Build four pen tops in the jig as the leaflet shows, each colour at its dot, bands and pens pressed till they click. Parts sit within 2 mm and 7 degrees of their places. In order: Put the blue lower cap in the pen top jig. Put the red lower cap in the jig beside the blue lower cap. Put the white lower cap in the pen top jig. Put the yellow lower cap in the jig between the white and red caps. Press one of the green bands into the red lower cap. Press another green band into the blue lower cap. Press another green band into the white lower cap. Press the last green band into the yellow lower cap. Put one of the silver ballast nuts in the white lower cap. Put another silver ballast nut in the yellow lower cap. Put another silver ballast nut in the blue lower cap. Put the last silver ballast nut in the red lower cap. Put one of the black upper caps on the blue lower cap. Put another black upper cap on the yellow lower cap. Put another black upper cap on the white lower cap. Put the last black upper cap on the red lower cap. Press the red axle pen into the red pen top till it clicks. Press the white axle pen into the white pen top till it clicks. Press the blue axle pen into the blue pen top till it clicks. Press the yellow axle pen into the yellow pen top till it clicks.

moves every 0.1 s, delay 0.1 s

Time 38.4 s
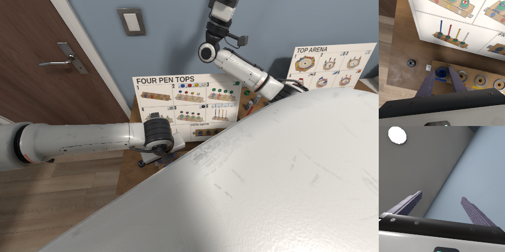C557 R536489370528405511530520593128e579574325 L477631297493599513590500544044e415540264 E466557

R498448485504504501500e489483514
R498451482505504500500e491482513
R498453479506504500500e491482512
R498455476506504500500e489481512
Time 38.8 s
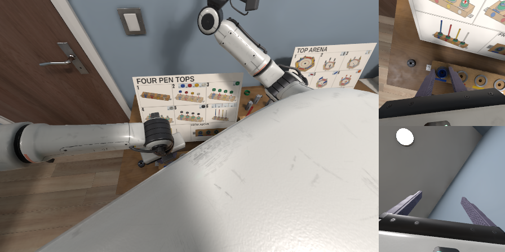C557 R535464362530405501537512592128e573566332 L477631297493599513590500544044e415540264 E466557

R498456473507505500500
R498458470508506500500
R497460467509507500500
R495463464510508500500
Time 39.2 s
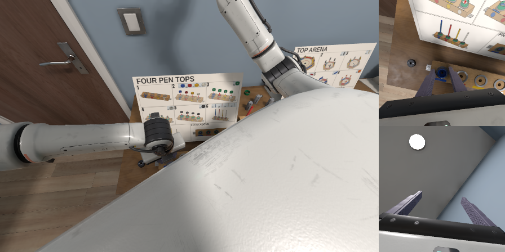C557 R534448351531406489543503590128e568560336 L477631297493599513590500544044e415540264 E466557

R492467461511510501500
R489470459512511501500e487474508
R486476460512512501500e488472507
R483483463513512501500
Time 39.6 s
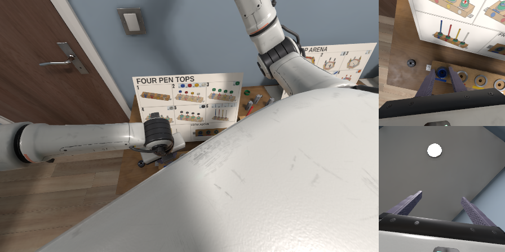C557 R530433333529410468557489582128e562549340 L477631297493599513590500544044e415540264 E466557

R478490466513512500500
R474495468513512500500
R472500470513512500500
R469504472513512499500
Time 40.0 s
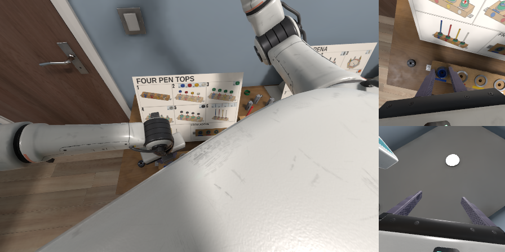C557 R520429318523419446571476566128e556539342 L477631297493599513590500544044e415540264 E466557

R466509475513512499500e492483501
R464512478514512499500e493483500 Le500500500
R462516480514512498500e494486499
R460519483513512497500e494488499
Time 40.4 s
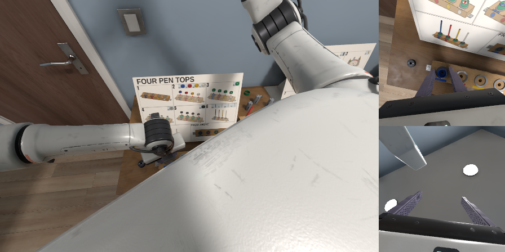C557 R503434307508433426582462543128e550531342 L477631297493599513590500544044e415540264 E466557

R460522485513511496500
R460525487514511496500
R460528490514511496500
R461530493514511496500
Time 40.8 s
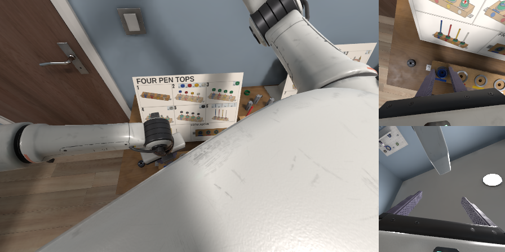C557 R487444302493448415584452523128e547527341 L477631297493599513590500544044e415540264 E466557

R461533495514510495500
R462535497514510494500
R464537499515510494500
R467539502515510494500e497489499
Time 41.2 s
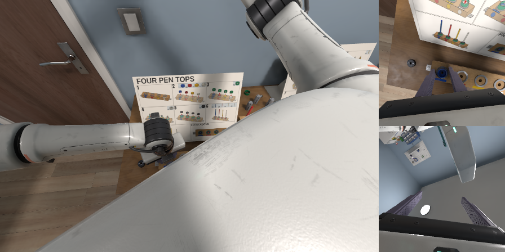C557 R470459300476468408582443499128e544524341 L477631297493599513590500544044e415540264 E466557

R469540505515509494500e498490498
R470541507515509494500e497492498
R472542509515508494500e498493497
R475543512515508494500
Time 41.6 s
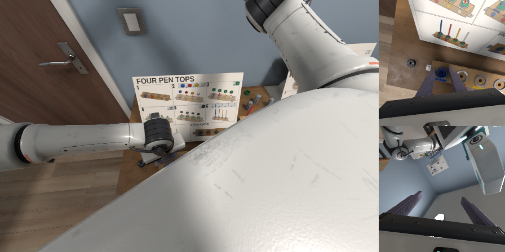C557 R455479303461494408574439472128e542519340 L477631297493599513590500544044e415540264 E466557

R479544514515508493500
R482545516515508493500
R485544518516507493500
R488544520516506493500
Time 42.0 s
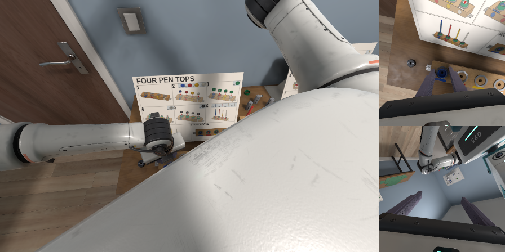C557 R448496309452516414565440453128e542518339 L477631297493599513590500544044e415540264 E466557

R491544522516506493500
R495544525516505493500
R499542527516504493500e503493498
R502541528516504493500
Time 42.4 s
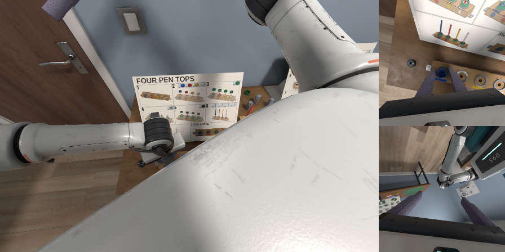C557 R444515319449541424555447435128e541516339 L477631297493599513590500544044e415540264 E466557

R506540529516504492500
R510539531516503492460
R513536532517502493460
R517535533517501492460
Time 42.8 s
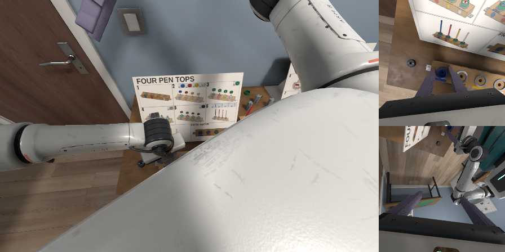C557 R448533332451563439546459421128e543515339 L477631297493599513590500544044e415540264 E466557

R521533534516501492500
R524531535516500492460
R528528535516498491464
R532525535516497491500
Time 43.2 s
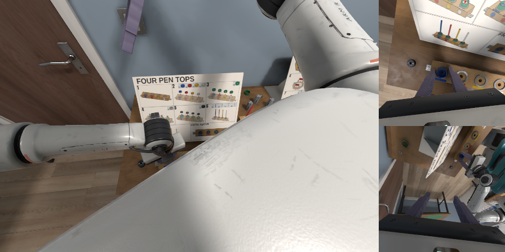C557 R457547347460581457542475413067e546514339 L477631297493599513590500544044e415540264 E466557

R535522534516497491500e513493499
R538521533515496491500e515493499
R541517532514494491500
R543515531514493490500
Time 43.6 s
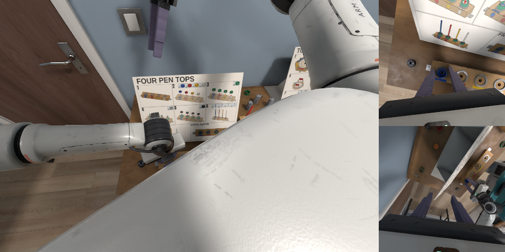C557 R473557362473593475544489411060e552512339 L477631297493599513590500544044e415540264 E466557

R545513529513492490500
R547510527512491491500
R549508524510490491500
R548507520509490490500
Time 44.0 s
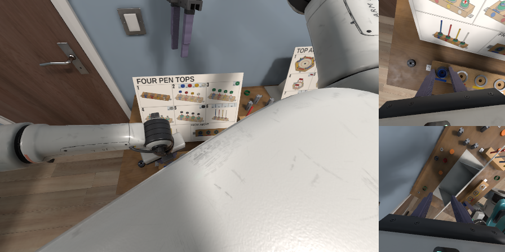C557 R494562375488599491555499416060e560512338 L477631297493599513590500544044e415540264 E466557

R540505515507491492500
R530503510505492494500
R517502505
hold
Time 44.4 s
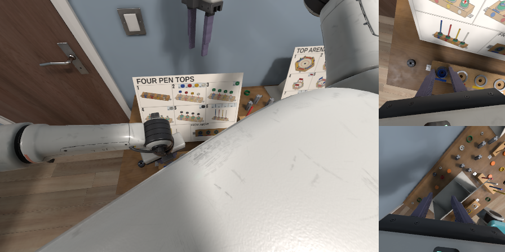C557 R509564380499600500565500424060e569512337 L477631297493599513590500544044e415540264 E466557

R500500500500500499500
hold
R500501500500500500484 L500499500
R500508501 L500494500
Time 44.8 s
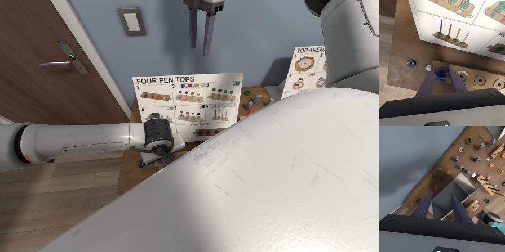C557 R510564380500600500565500424060e569512337 L477631297493599513590500544044e415540264 E466557

R501518502500501500500e503503500 L499488499
R502532502500503500500 L491484495
R503543503500505500500 L481481489
R505550504500507500500 L470480482499499499500
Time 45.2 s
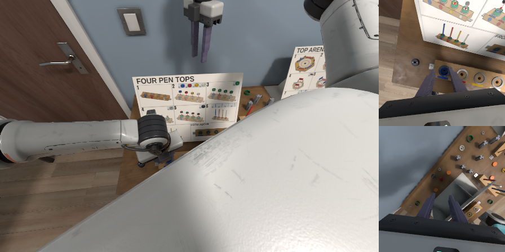C557 R510574381500600500563500422044e570514337 L475625296493599514590500544044e413537263 E466557

R505552504500508500500 L462479477499498499500
R506552504500507501500 L459479474498497500500
R506552505500506501500 L459480473498498500500
R506552507501506500500 L459481473498498499500
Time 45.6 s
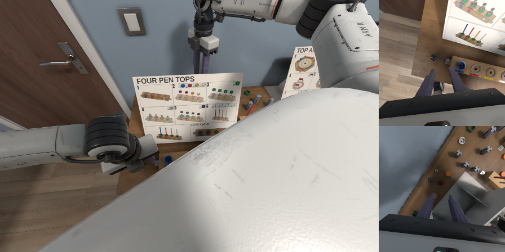C557 R513597383500600499554500416044e573523338 L458616286494599512588500547044e398530251 E466557

R505551507501505500500e497516502 L458481472497498499500
R504551507500504500500 L459480472497498500500
R504550508500503500500 L460479473497498500500
R503546507501502500500 L460478473497497499500
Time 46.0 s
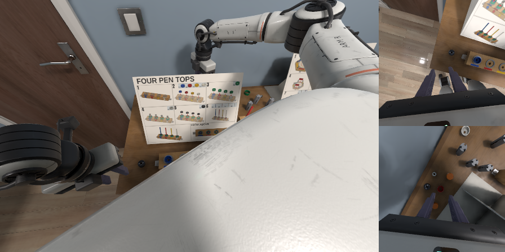C557 R515620386501600499548499412044e571531340 L441607274495599509587499549044e384525230 E466557

R501538505501502501500 L460477472498497499500e486490441
R501525502 L461476472498497500500
R501513501 L462475472497496500500
R500506501 L462475473497496499500
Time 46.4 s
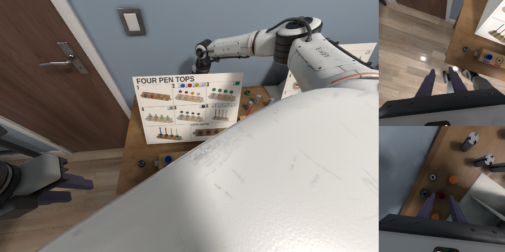C557 R516634388500600500546500411044e567539340 L423597262497600507585499553044e377521204 E466557

R499503500 L461474474497495499500
L460474474497495500500
R500501500 L460474475497495500500
L460474475497495499500
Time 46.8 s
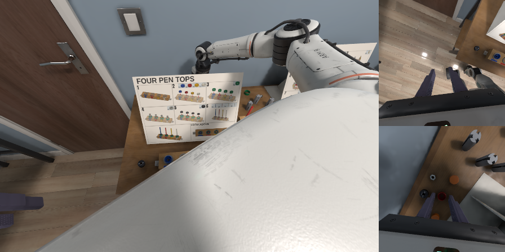C557 R516636388500600500546500411044e567540340 L407585250498600504581499559044e378523181 E466557

L460473476498495499500
L460474476498496500500
L460474477498496500500
L464477480498497500500
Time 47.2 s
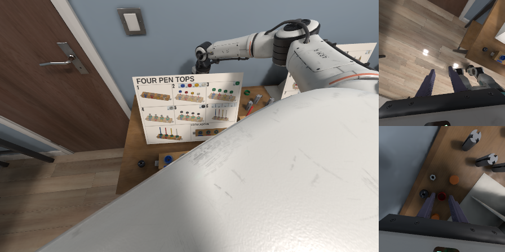C557 R516636388500600500546500411044e567540340 L390574240500600502577499564044e381527168 E466557

L469481483498499500500
L478486488
L487491493
L494496497
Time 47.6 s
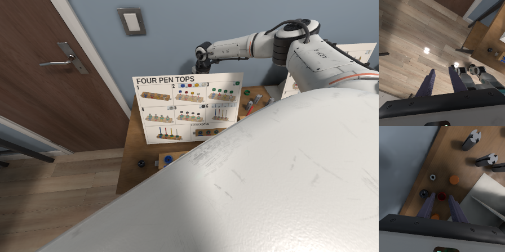C557 R516636388500600500546500411044e567540340 L378567233501600500576499565044e383528164 E466557

hold
hold
hold
R500504500
R499509500
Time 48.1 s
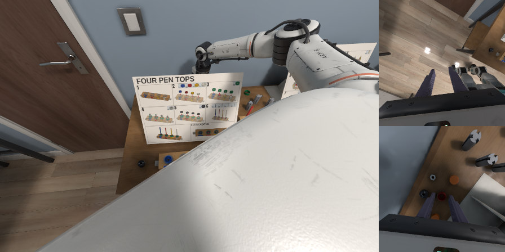C557 R516636388500600500546500411044e567540340 L377566233500600500576500565044e383528164 E466557

R499509500
R500505500
hold
hold
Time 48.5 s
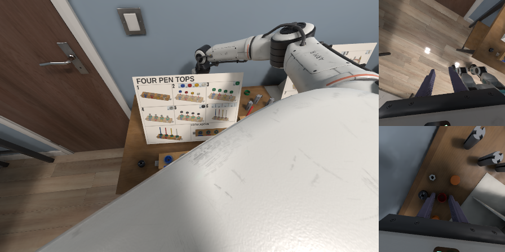C557 R516639388500600500546500411044e566542340 L377566233500600500576500565044e383528164 E466557

R500500500500500500460
R500500500500500500460
R500500500500500500460
hold
R500500500500500500471
hold
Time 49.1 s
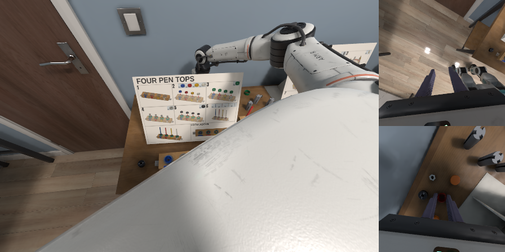C557 R516639388500600500546500411028e566542340 L377566233500600500576500565044e383528164 E466557

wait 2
R500491500
R500480500500499500500
R500465499500498500500
R500454498500496499500
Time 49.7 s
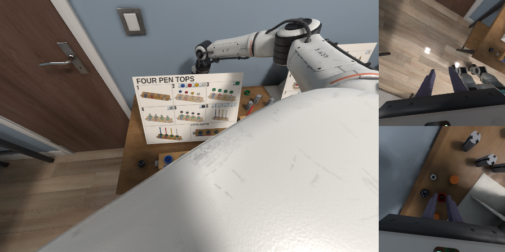C557 R516630388500600500547501412028e568538340 L377566233500600500576500565044e383528164 E466557

R499447498500493499500e508475498
R499446497499489500500e507476498
R499446495499486500500e507477497
R499446493499483500500 L500500500
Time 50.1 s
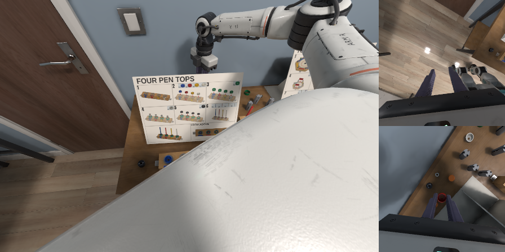C557 R515610387500600500558501419028e572530339 L377566233500600500576500565044e383528164 E466557

R497446490499482499500
R497447487500482499500
R495448483500482500500
R495451479499482500500
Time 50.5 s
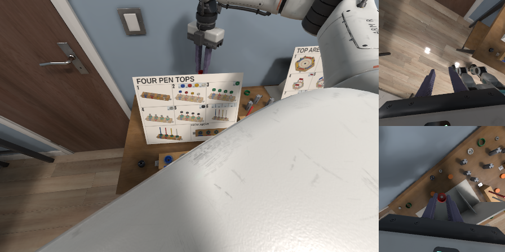C557 R514586382500600501578501437028e575521337 L377566233500600500576500565044e383528164 E466557

R493456472499481499500
R490463464499481499500
R488476455500482500500
R487488449499483500500e505492496
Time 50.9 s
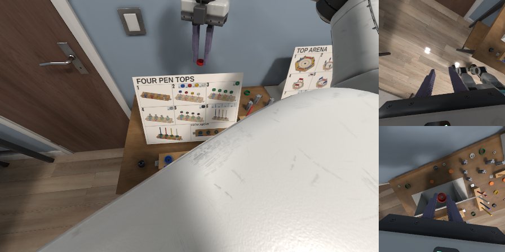C557 R510568368500600501593500462028e576515336 L377566233500600500576500565044e383528164 E466557

R488501448499483500500e504495497
R488510448499483500500
R489518449499484500500
R489522450498485500500
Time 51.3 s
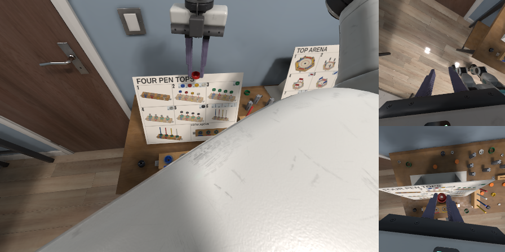C557 R505569346500600502599500487028e579513334 L377566233500600500576500565044e383528164 E466557

R489524450498486500500
R489524450499486501500
R488524451499486501500e484498504
R488526452499486500500e478499506
